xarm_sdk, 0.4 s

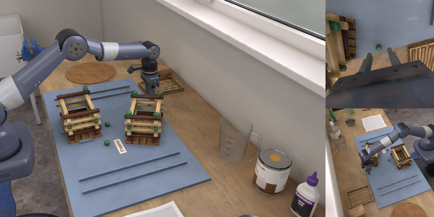R 709 96 73, 1 1 -100, 0 100 1, 46. Base. Camera 237 -1071 794, 36 77 -53, 91 -41 2
arm.set_servo_cartesian([708.7, 95.8, 73.0, 179.6, 0.4, -180.0])
arm.set_gripper_position(354)
base.move(0.0, 0.0, 0.0)

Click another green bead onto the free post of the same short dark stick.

arm.set_servo_cartesian([708.7, 95.4, 69.6, 179.6, 0.6, -180.0])
base.move(0.1, 0.2, 0.0)
